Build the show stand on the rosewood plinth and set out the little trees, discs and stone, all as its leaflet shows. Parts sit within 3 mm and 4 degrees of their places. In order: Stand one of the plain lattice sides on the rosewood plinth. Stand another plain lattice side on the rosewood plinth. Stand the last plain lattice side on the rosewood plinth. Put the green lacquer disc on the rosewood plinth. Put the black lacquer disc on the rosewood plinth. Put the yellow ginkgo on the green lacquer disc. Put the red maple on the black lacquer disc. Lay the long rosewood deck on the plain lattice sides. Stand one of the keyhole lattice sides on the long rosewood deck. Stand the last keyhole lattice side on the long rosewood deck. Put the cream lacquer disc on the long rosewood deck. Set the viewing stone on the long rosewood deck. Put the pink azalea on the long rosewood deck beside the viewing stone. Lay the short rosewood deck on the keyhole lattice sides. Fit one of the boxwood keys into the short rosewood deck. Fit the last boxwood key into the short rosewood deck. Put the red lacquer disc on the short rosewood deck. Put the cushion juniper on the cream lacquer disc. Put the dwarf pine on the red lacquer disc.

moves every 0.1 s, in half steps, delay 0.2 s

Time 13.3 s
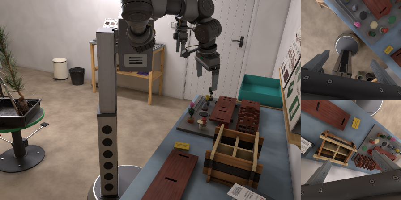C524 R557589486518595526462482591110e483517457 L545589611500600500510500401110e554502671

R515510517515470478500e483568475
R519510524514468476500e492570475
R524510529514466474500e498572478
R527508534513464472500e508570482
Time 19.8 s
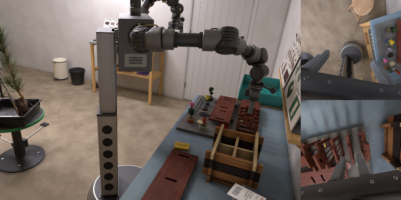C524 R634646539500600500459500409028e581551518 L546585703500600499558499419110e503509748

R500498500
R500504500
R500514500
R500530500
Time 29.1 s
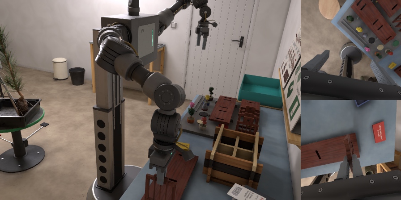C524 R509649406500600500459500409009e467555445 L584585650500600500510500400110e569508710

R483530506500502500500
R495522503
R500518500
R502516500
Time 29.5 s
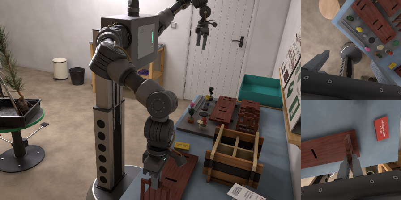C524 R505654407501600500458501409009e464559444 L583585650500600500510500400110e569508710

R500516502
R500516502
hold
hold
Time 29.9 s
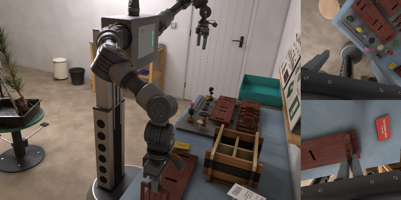C524 R506658407500600500458500409010e465560444 L584585650500600500510500400110e569508710

hold
hold
R500506500502500500519
hold
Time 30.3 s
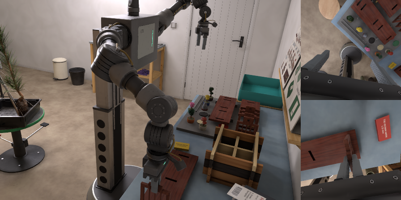C524 R506658407500600500458500409009e465561444 L584585650500600500510500400110e569508710

hold
hold
R500498500
hold
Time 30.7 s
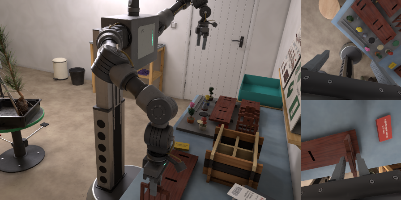C524 R506659407500600501458501409028e465561445 L584585650500600500510500400110e569508710

hold
hold
hold
R500486500
R500472500
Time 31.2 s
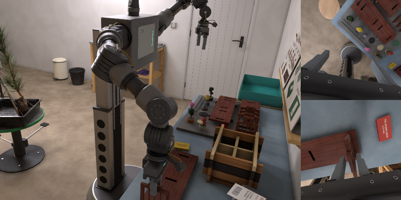C524 R506658407501600501458501409028e465561445 L584585650500600500510500400110e569508710

R500448500
R503438505500502500500
R526440522500514500500
R550456543500526500500
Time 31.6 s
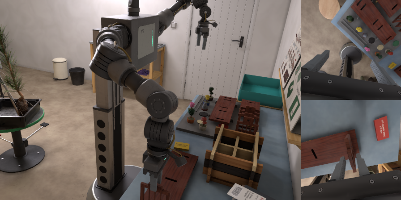C524 R506650407501600500458501409028e463557444 L584585650500600500510500400110e569508710

R571474558500536502500
R578484565500538502500
R583490567500540500500
R581492566500540500500
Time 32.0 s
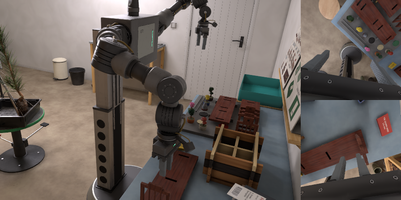C524 R518643417501600500440500420028e467554445 L583585650500600500510500400110e569508710

R581494566502542500500e559490512
R581496566502542500500e566484516
R578498565500540500500e565490519
R576504561500538500500e566504522
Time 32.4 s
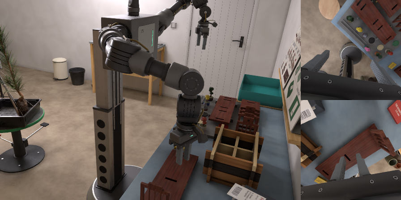C524 R534642430501600500420501440028e479553447 L583585650500600500510500400110e569508710

R566506555500532500500e557502521
R553504544502528500500e548494519
R535504530500518500500e535494514
R521504517500512500500e523500511
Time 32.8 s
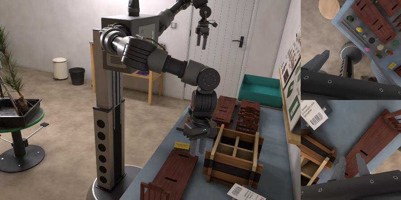C524 R547643441500600500408500460028e490552451 L584585650500600500510500400110e569508710

R510504508
hold
R500498500
hold
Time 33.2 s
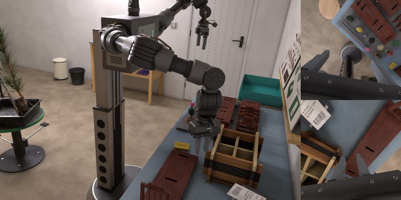C524 R550644443500600500406500465028e493553453 L584585650500600500510500400110e569508710

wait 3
B500500506
B500500516
B500500529
R503498503 L499500504 B500500541
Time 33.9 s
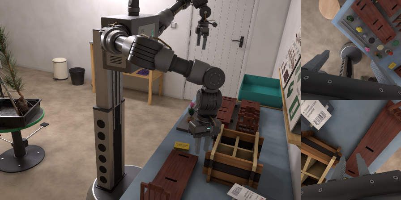C524 R552644444501600500407501463028e496552453 L583585652500600500511500401110e567508712

R503498505 B500500552
R503498505 B500500561
L499500504 B500500568
R500500502 L499500502 B500500575
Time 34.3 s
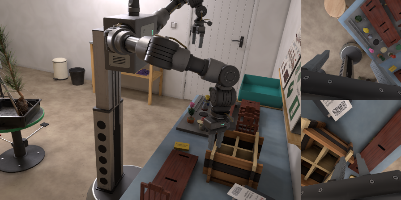C524 R574644458500600500413501451028e517553459 L575585668500600500525500403110e551508725

B500500580
B500500582
R500498502 B500500584
B500500581
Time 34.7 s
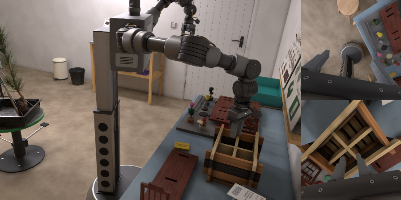C524 R604644487500600500426501432028e548553475 L558585691500600500546500411110e522509741

B500500579
B500500573
R499500496 B500500567
B500500557
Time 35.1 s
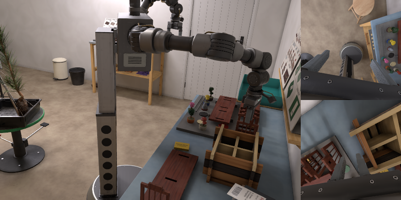C524 R627643521500600500443500418028e575553497 L537585710500600500565500424110e490509751

B500500547
R499500496 B500500537
L501500498 B500500525
R499500496 B500500512
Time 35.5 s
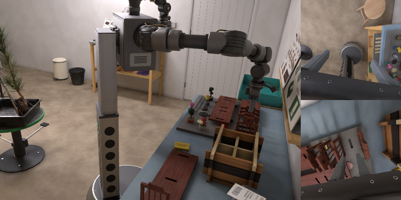C524 R637643543500600500454500411028e590553514 L522585719500600500574500433110e469509753

R499502494 L503498497
hold
hold
hold
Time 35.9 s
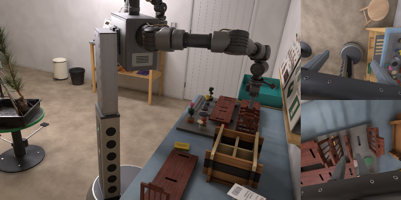C524 R639644548500600500457500410028e591553516 L518585721500600500576500435110e466508753

hold
R501510504
R502524508
R505544511
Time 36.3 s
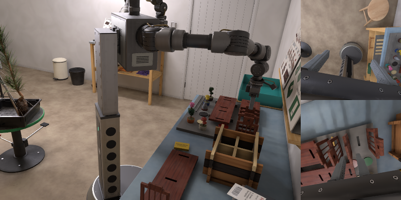C524 R639644548500600500457501410028e591553516 L519585720500600500576500435110e466508753

R505554513500498500500
R504554509
R501546506
R500536500
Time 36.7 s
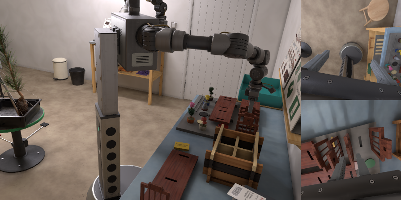C524 R640653550500600500458500409028e593559520 L519585720500600500576500435110e466508753

R500524500
R500512498
hold
hold
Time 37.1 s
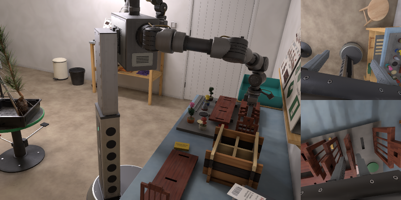C524 R640659550500600500458500409028e593562521 L519585720500600500576500435110e466508753

R500500502500500500472
hold
hold
hold
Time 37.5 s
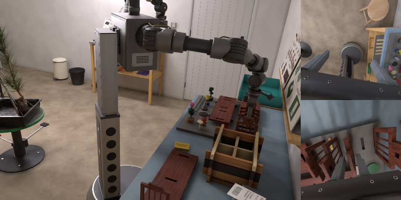C524 R640659550500600500458500409016e593562521 L519585720500600500576500435110e466508753

hold
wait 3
R500490500
R500480498
R500464498
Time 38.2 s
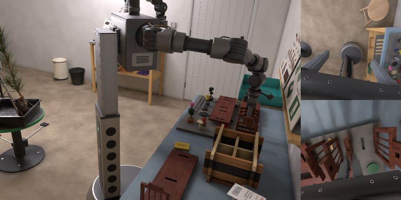C524 R640659550500600500458500409009e593562521 L519585720500600500576500435110e466508753

R497452497
R488430486500494500500
R477414473498488500500
R468400463500484500500e474428447
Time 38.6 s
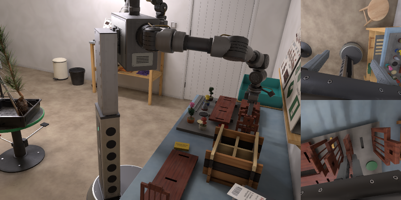C524 R639650549500600500459500409009e592557518 L519585720500600500576500435110e466508753

R465398459500484502500e468418446
R464396458500484502500e464424449
R464398458499482502500e461426454
R461404454499480502500e457436451
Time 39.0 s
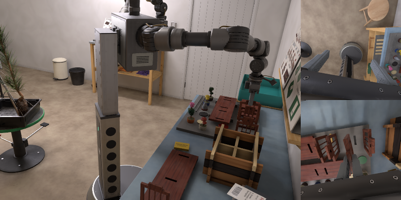C524 R634633543501600500468500405009e586542507 L519585720500600500576500435110e466508753

R455414445500476500500e452440448
R443448432500472500500e441462432
R434478418500466502500
R428504411500464502500
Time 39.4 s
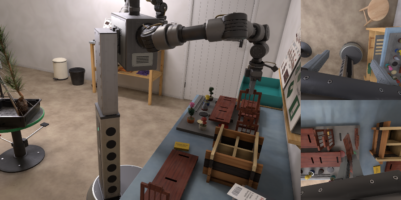C524 R626615534501600500482500402009e576531496 L519585721500600500576500435110e466508753

R431510415500466502500
R442512428498470500500
R453510444498476500500e453522452
R468506463498482500500e468510471
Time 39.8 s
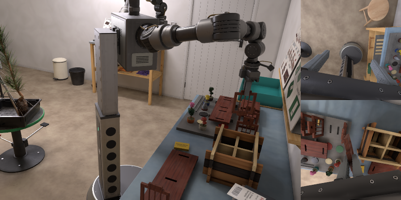C524 R612615517500600501505501400009e563536480 L519585720500600500576500435110e466508753

R480502478500490500500e477502481
R489502490500494500500
hold
R500500498
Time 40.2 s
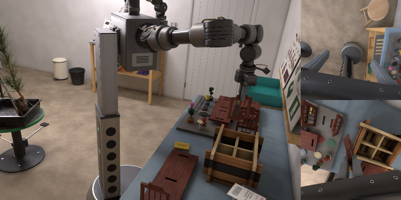C524 R606616510500600500516500401009e558538475 L519585720500600500576500435110e466508753

hold
hold
hold
hold
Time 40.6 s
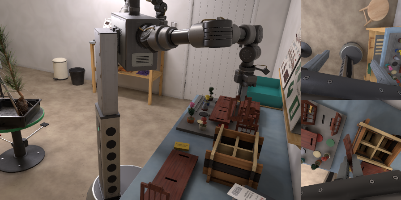C524 R606616510500600500517500401009e558538475 L519585720500600500576500435110e466508753

R500498500
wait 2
B500500497
B500500488
B500500474
L501500498 B500500459
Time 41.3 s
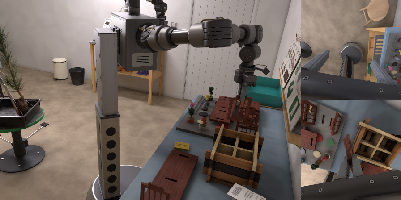C524 R604616507500600500515500401009e556538474 L521585719500600500575500434110e468508753

R499500494 B500500447
R499502494500502500500 L503498495 B500500437
R499500496 B500500429
R498500499 B500500424
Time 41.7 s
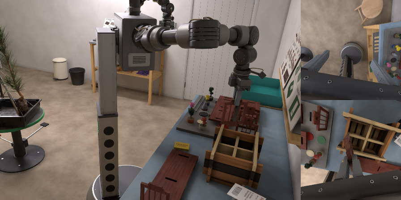C524 R587616486500600500498500400009e537538462 L539585709500600500563500423110e489508751

B500500422
L500500500 B500500422
B500500426
B500500429
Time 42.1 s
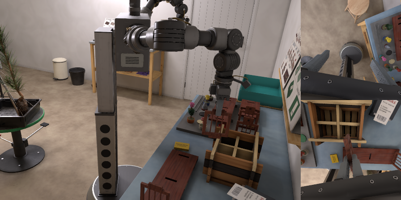C524 R557616462500600500476500403009e504538450 L560585690500600500545500411110e520508742

L498500500 B500500440
R500498502 B500500449
B500500463
R503498503 L499500504 B500500476
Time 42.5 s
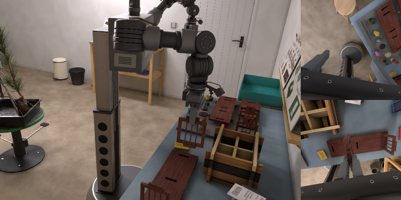C524 R534616449500600500462500408009e475538445 L571585674500600500531500405110e544508729

R503498503
R505498503 L500500506
R503498503
hold
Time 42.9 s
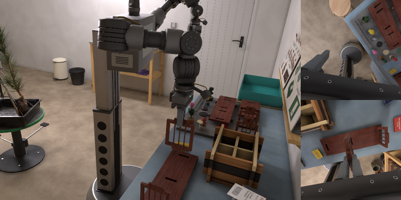C524 R528616446500600500458500409009e469538445 L574585670500600500527500404110e549508726

hold
L500500498
L500500498
hold
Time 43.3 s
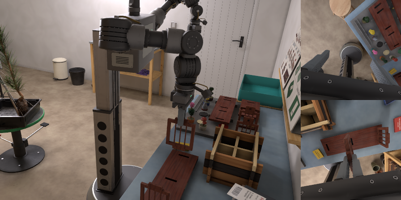C524 R528616447500600500458500409009e469538445 L574585670500600500527500404110e549508727

hold
R499512502
R496528501
R492548502
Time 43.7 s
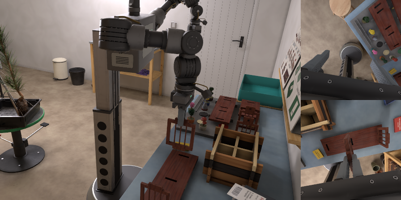C524 R528618447500600499458500409009e469538445 L574585670500600500527500404110e549508727

R492562502
R490568502
R492568502
R491568504e499542494
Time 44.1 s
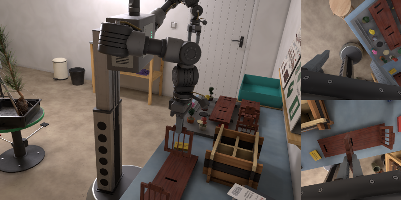C524 R527628447500600500458500409009e469542444 L574585670500600500527500404110e549508727

R490568502e501542496
R490570502e497542495
R492568502e499538496
R492564502e501536498
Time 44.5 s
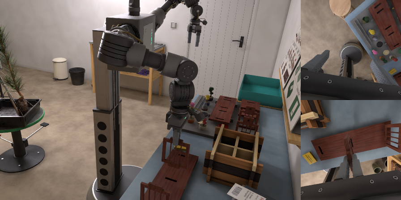C524 R525642448500600500458500409009e470550443 L574585670500600500527500404110e549508727

R492556502e504530499
R496540501e501522498
R497530503e502516500
R498522500
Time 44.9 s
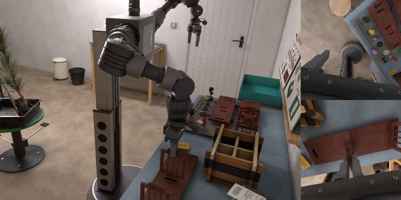C524 R524653448500600500458500409009e470556443 L574585670500600500527500404110e549508727

R500516500
R500516500
R500516500
hold
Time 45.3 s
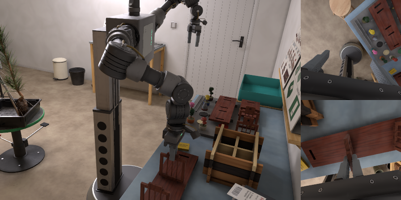C524 R524657448500600500458500409009e471557443 L574585670500600500527500404110e549508727

hold
R500504500
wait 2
R500504500502500500519
hold
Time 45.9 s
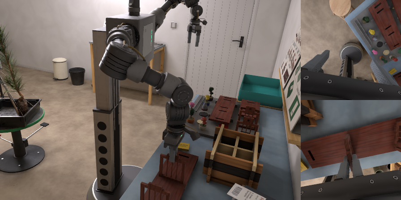C524 R524658448500600499458499409009e472558443 L574585670500600500527500404110e549508726

R500504500
hold
hold
hold
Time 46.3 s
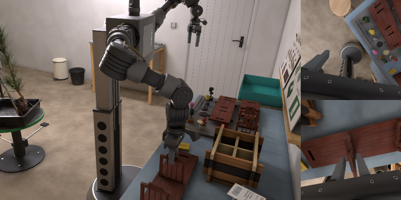C524 R524658448500600500458500409028e472558443 L574585670500600500527500404110e549508727

hold
R500492500
R500480500
R500462500
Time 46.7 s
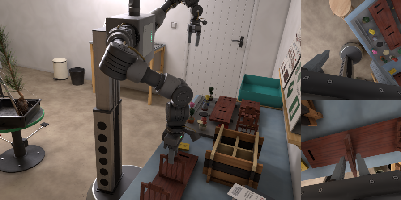C524 R524657448500600500458500409028e471558443 L574585670500600500527500404110e549508727

R500450500
R500448500
R500452502
R500464502
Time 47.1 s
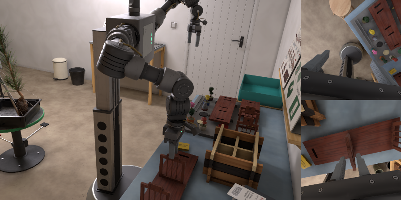C524 R524649448501600500458500409028e468556443 L574585670500600500527500404110e549508726

R500476500
hold
hold
hold
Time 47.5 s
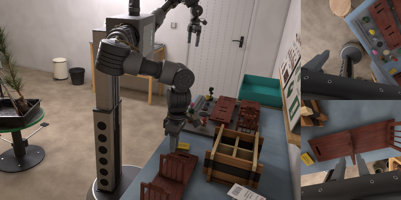C524 R524644448501600500458500409028e467555443 L574585670500600500527500404110e549508726

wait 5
B500500503
B500500511
B500500524
R500500502 B500500538
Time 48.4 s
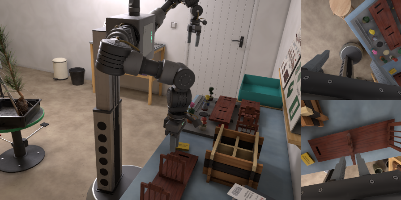C524 R525644448500600500459500409028e469555443 L573585671500600500528500404110e548508727

R503500503498498500500 L499502504 B500500549
L500502506 B500500560
R503498503 B500500568
B500500575
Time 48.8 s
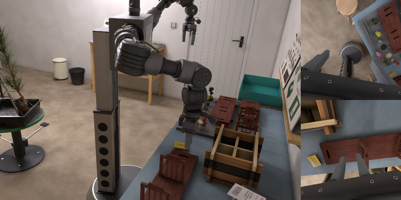C524 R550644460500600500474500403028e491555445 L562585688500600500542500409110e531509737

L498498500 B500500579
B500500580
B500500580
B500500578
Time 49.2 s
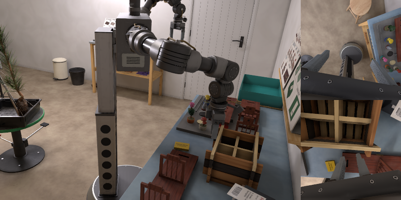C524 R580644483500600500496500400028e526555455 L541585707500600500562500421110e500509749

B500500575
B500500566
B500500558
B500500548
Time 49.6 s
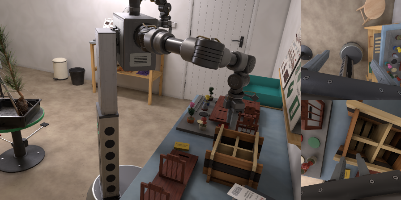C524 R602644509500600500517500401028e556555471 L518585721500600500576500435110e469509753

L501500498 B500500536
R499500496 B500500523
hold
R499502494 L503498497
